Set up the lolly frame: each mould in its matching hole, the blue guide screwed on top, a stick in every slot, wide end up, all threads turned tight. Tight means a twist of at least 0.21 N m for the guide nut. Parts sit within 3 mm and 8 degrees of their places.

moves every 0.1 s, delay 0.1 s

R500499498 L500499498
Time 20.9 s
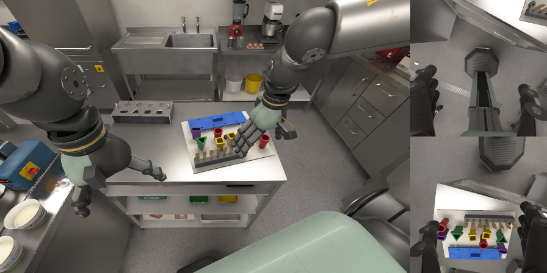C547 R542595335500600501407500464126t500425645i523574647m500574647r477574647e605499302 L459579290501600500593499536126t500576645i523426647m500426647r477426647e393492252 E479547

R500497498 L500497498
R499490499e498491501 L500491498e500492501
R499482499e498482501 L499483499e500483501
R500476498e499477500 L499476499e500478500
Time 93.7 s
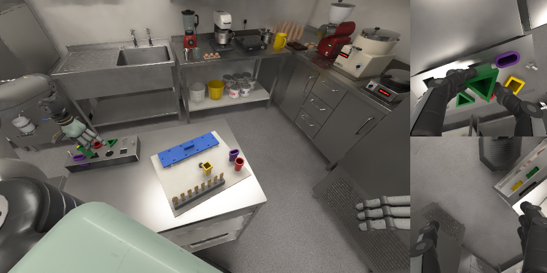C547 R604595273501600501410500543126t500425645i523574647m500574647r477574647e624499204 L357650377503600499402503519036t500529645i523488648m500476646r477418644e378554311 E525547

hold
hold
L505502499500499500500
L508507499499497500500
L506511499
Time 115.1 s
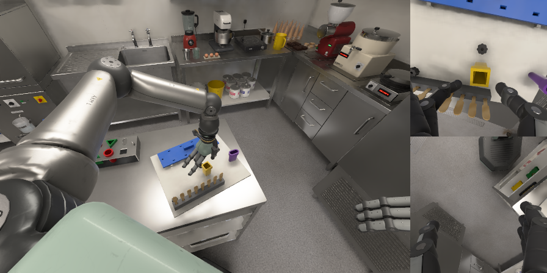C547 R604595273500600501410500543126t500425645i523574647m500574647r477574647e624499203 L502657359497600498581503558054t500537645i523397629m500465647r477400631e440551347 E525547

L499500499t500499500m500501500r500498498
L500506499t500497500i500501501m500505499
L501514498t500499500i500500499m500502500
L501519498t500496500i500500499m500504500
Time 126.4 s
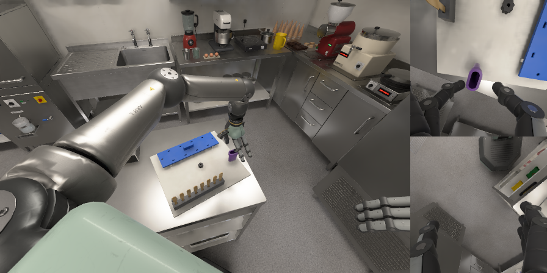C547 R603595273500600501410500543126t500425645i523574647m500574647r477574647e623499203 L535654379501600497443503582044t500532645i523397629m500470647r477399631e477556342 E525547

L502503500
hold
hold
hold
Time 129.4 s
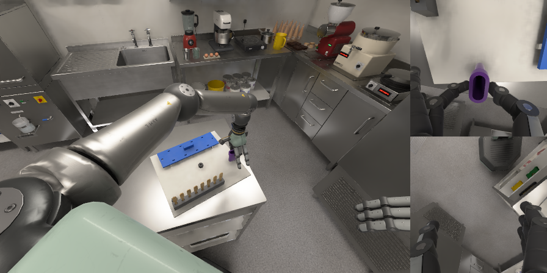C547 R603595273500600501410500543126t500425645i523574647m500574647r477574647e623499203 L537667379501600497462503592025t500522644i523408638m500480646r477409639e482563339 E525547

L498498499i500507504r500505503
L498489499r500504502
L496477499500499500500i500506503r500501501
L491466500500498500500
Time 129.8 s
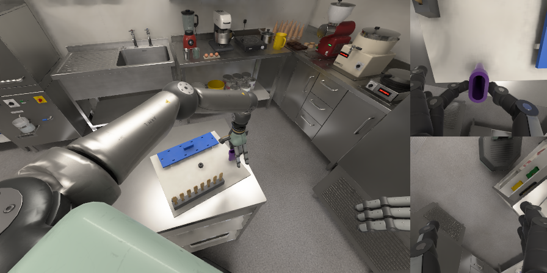C547 R603595273500600501410500543126t500425645i523574647m500574647r477574647e623499203 L537662379501600498461503592025t500522645i523416642m500479646r477417643e480560340 E525547

L484460500500496500500i500505502
L474461502500494500500i500504502
L464466504500491500500
L452473506500488500500e456477508
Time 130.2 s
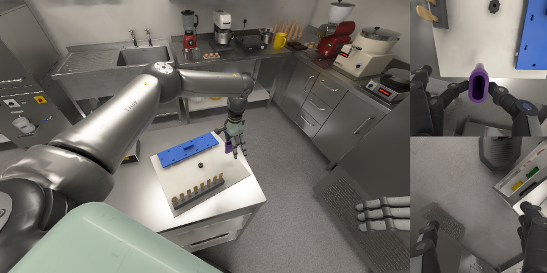C547 R603595273500600501410500543126t500425645i523574647m500574647r477574647e623499203 L529648380501600498455502589025t500522645i523421644m500479646r477413641e471552344 E525547

L443479507500485500500e452476505
L439488507500484500500
L438494507499483500500
L438497507499483501500
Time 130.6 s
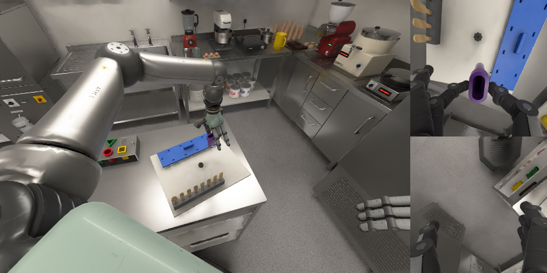C547 R604594273500600501410500543126t500425645i523574647m500574647r477574647e623499203 L505640384502600499436502577025t500522645i523422645m500479646r477413641e448542347 E525547

L438499507500484501500
L437500507500484500500
L438499507500483500500e457501489
L439499507500483500500e464498488
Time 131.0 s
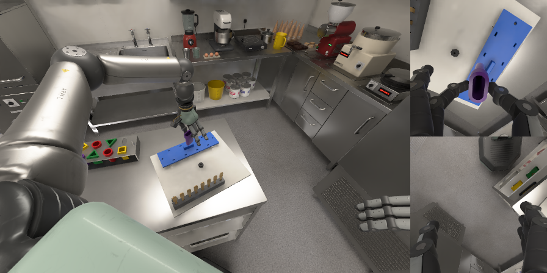C547 R604595273500600501410500543126t500425645i523574647m500574647r477574647e624499203 L478640387502600499418502558025t500522645i523422645m500479646r477413641e425544344 E525547

L439499508500483500500e464501486
L439499508500484501500e468504486
L438499508500484501500
L438499507500483500500
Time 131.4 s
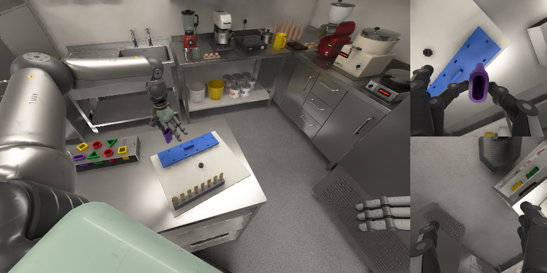C547 R604595273500600501410500543126t500425645i523574647m500574647r477574647e624499203 L451640392502600499407502536025t500522645i523422645m500479646r477413641e409545337 E525547

L438499507500483500500
L439499508501483501500
L440499508501483501500
L439499507500483500500
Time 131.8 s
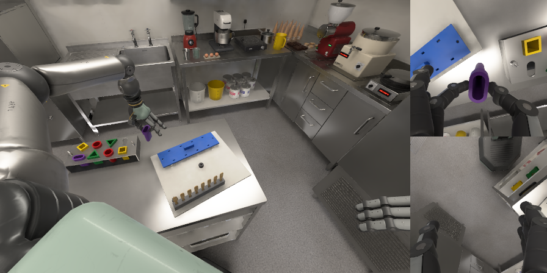C547 R604595273501600501410500543126t500425645i523574647m500574647r477574647e624499203 L421640396502600500400502507025t500522645i523422645m500479646r477413641e396547329 E525547

L440500507500484500500e493501495
L444503507500485500500e498500500
L451505507500486500500
L461511504500489501500
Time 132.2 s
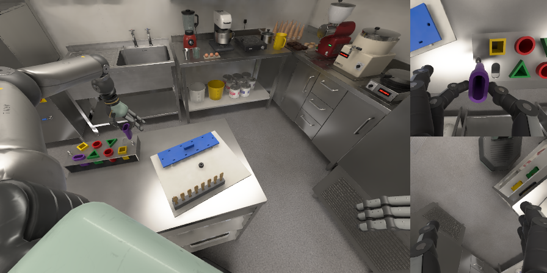C547 R604595273501600501410500543126t500425645i523574647m500574647r477574647e624499203 L398641399503600500401503486025t500522645i523422645m500479646r477413641e394548327 E525547

L473516502501493501500
L486515501501496501500
L495512499
hold
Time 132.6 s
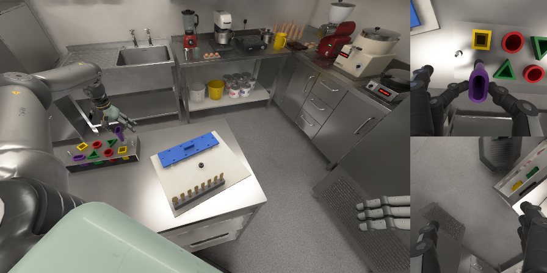C547 R604595273501600501410500543126t500425645i523574647m500574647r477574647e624499203 L388648400503600501403503477025t500522645i523422645m500479646r477413641e397552329 E525547

L501501498
hold
hold
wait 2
L501498498
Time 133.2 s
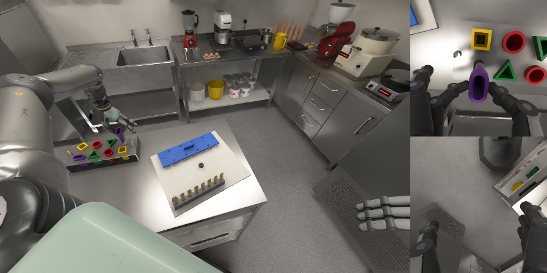C547 R604595273501600501410500543126t500425645i523574647m500574647r477574647e624499203 L388649400502600501403502477025t500522645i523422645m500479646r477413641e397553330 E525547

L503497498
hold
hold
L501500498
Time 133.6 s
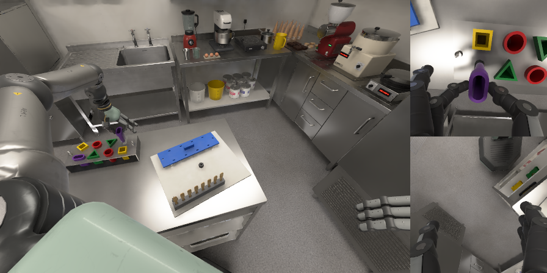C547 R604595273501600501410500543126t500425645i523574647m500574647r477574647e624499203 L388649400502600501403502477025t500522645i523422645m500479646r477413641e396552330 E525547

L501504499499500499500
L501509500
L500514500499500499500
L500517499
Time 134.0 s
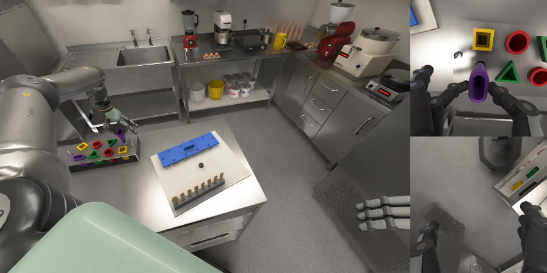C547 R604595273501600501410500543126t500425645i523574647m500574647r477574647e624499203 L388652401503600500403503477025t500522645i523422645m500479646r477413641e399554331 E525547

L500522498
L501526497
L501522498
L501514499
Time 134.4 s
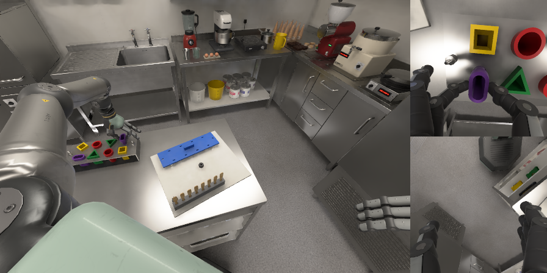C547 R604595273501600501410500543126t500425645i523574647m500574647r477574647e624499203 L388663401504600499403503477025t500522645i523422645m500479646r477413641e402560333 E525547

L501506499
hold
hold
hold
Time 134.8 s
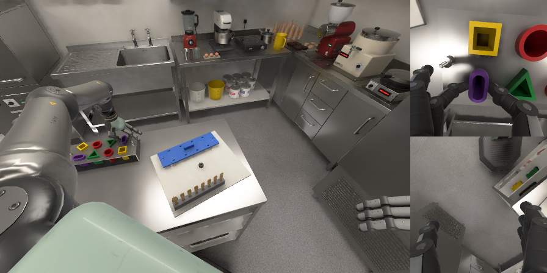C547 R604595273501600501410500543126t500425645i523574647m500574647r477574647e624499203 L388666401504600499403503477025t500522645i523422645m500479647r477413641e404563334 E525547

Lt500492498m500513496r500499499
Lt500497499m500504499r500499500
Lt500501500m500499500
L500500498r500499499
Lt500501500
Lt500502500m500500499r500501501
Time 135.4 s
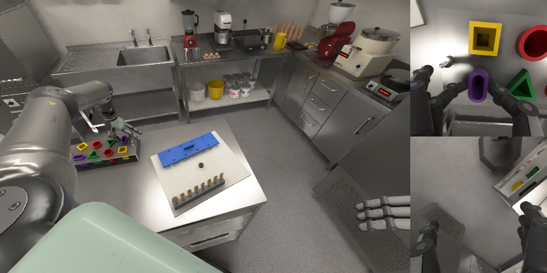C547 R604595273501600501410500543126t500425645i523574647m500574647r477574647e624499204 L388666401504600499403503477027t500522644i523422645m500477647r477413641e404563334 E525547

Lt500504500m500498499r500502502
Lt500508501i500492496m500495500r500495497
Lt500509501i500486492m500495500r500491494
Lt500509501i500486492m500497500r500489492
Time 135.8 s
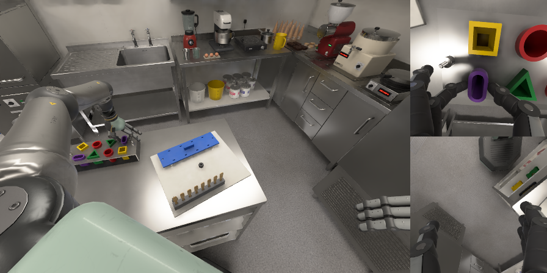C547 R604595273501600501410500543126t500425645i523574647m500574647r477574647e624499203 L388666401504600499403503477033t500525644i523418644m500474646r477412641e404563334 E525547

L500497498t500509501i500487491m500499500r500494495
L500488498i500488491r500496497
L498478497500503500500t500502500i500490493r500496497
L493471494501514500500t500498500r500495496
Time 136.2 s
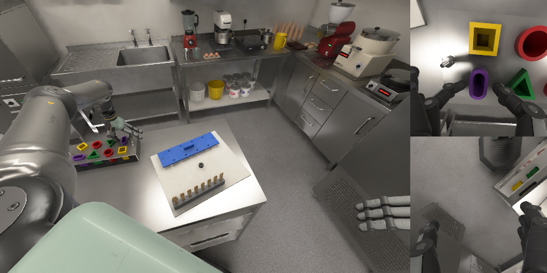C547 R604595273501600501410500543126t500425645i523574647m500574647r477574647e624499203 L388664401504600499403503477042t500532645i523404635m500472646r477406636e403561333 E525547

L488470489501525500500t500496500
L484477486501533500500r500496496
L482486486501537500500i500499499
L481493486501539500500r500496496
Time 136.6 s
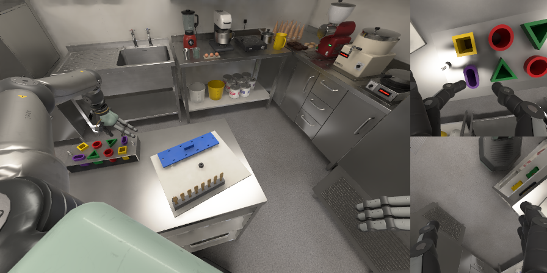C547 R604595273501600501410500543126t500425645i523574647m500574647r477574647e624499203 L383653398503600500401503510041t500530645i523399631m500472646r477402633e395554329 E525547

L481497487501539500500i500498498e490501492
L481498486501539501500r500495495e490503491
Re500499502 L481499486501538501500e491501491
L481499486501538500500e491502491
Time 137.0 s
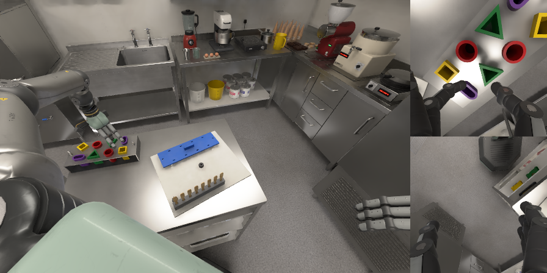C547 R604596273501600501410500543126t500425645i523574647m500574647r477574647e625499204 L375652392502600500423501564039t500529645i523399631m500472646r477403634e390554324 E525547

L481499486500538500500e493502493
Re500499502 L484500488500531501500e495500494
L490501491501523501500e495503495
L495501494500512500500e500502498
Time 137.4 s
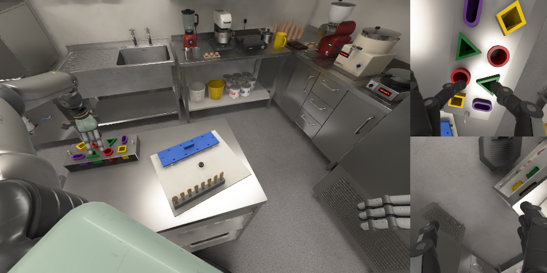C547 R604595273501600501410500543126t500425645i523574647m500574647r477574647e625499204 L366652387500600500470500596039t500529645i523399631m500472646r477402634e385554320 E525547

hold
hold
hold
Lr500496497
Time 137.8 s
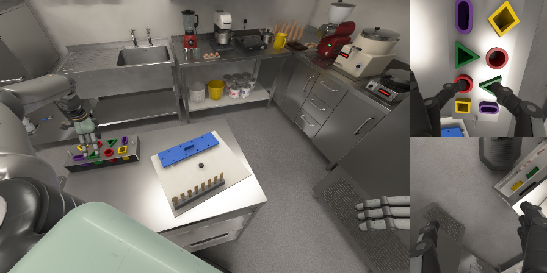C547 R604595273501600501410500543126t500425645i523574647m500574647r477574647e625499204 L365653386501600500477500597039t500529645i523399631m500472646r477402634e385554319 E525547

Lt500507502i500501501m500494502r500499500
Lt500522505i500509507m500481504r500508506
Lt500537503i500520513m500463502r500519512
Lt500537499i500520512m500462498r500518511
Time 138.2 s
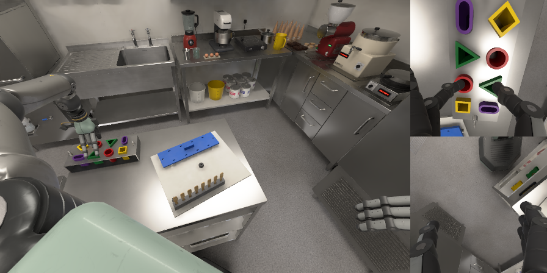C547 R604595273501600501410500543126t500425645i523574647m500574647r477574647e625499204 L365653386501600500477500597051t500535647i523401633m500466649r477403634e385554320 E525547

Lt500530495i500518509m500474496r500516507
Lt500518495i500511505m500485497r500508502
Lt500510497
Lm500496499
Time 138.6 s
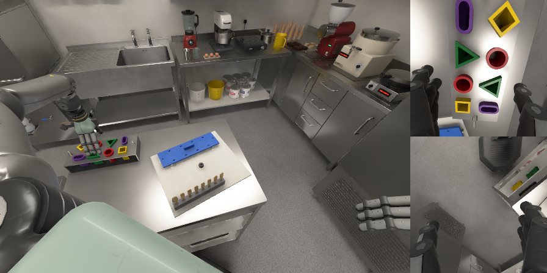C547 R604595273501600501410500543126t500425645i523574647m500574647r477574647e624499204 L365653386501600500477500597124t500571646i523423645m500430647r477426648e385554319 E525547

L501497499t500500499i500503500m500502499r500501499
L508491499t500495500i500506500m500506500r500505500
L518486500501499500500t500492500i500508500m500508500r500508500
L535487501501498500500t500490500i500510500m500510500r500510500
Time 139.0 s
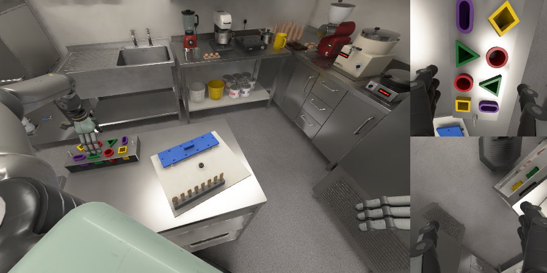C547 R604595273501600501410500543126t500425645i523574647m500574647r477574647e625499204 L366651386501600500477501597126t500573645i523429647m500429647r477429647e385553319 E525547

L551491502500496501500t500490500i500510500m500511500r500510500
L561495503499496501500t500492500i500511500m500511500r500510500
L564497505500496500500t500493500i500511500m500511500r500511500
L565499504500495500500t500494499i500511500m500511500r500511500
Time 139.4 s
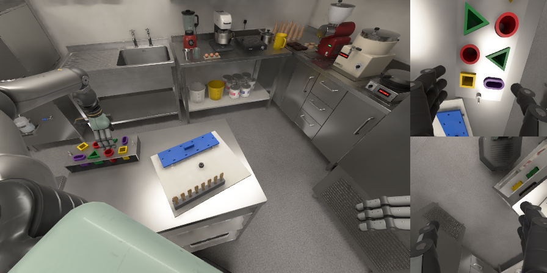C547 R604595273501600501410500543126t500425645i523574647m500574647r477574647e625499204 L390648389500600500471500596101t500561646i523443647m500443647r477442647e385552320 E525547

L564499504500495500500t500494499i500511500m500511500r500512500
L564499504500496500500t500493499i500511500m500511500r500511500e521495522
L564499503500496500500t500492500i500511500m500511500r500512500e526495523
L564498504500495500500t500491500i500511500m500512500r500512500e529497524
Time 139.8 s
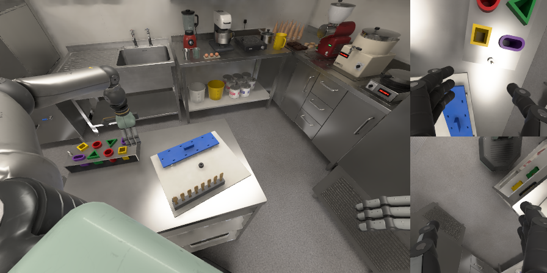C547 R604595273501600501410500543126t500425645i523574647m500574647r477574647e624499204 L414648390499600500465500594083t500556645i523454647m500454647r477454647e391551325 E525547

L564499504500495500500t500490500i500512500m500512500r500512500
L564499505500496499500t500490500i500512500m500512500r500512500
L563500504501496499500t500490500i500512500m500512500r500512500
L562504504501495500500t500490500i500506500m500506500r500505500
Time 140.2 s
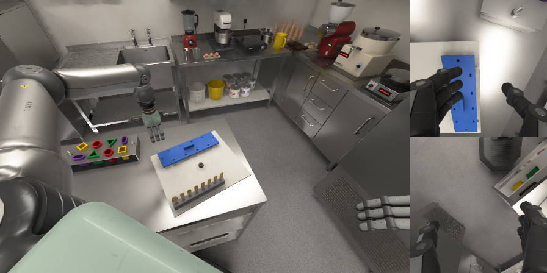C547 R604595273501600501410500543126t500425645i523574647m500574647r477574647e624499203 L443647393500600500459500591060t500546645i523467647m500468647r477468647e405550335 E525547

L560508504500496500500t500489500i500506500m500506500r500505500
L551514503500497500500t500488500i500504500r500503500
L542520502501497500500t500488500
L528526501t500498499
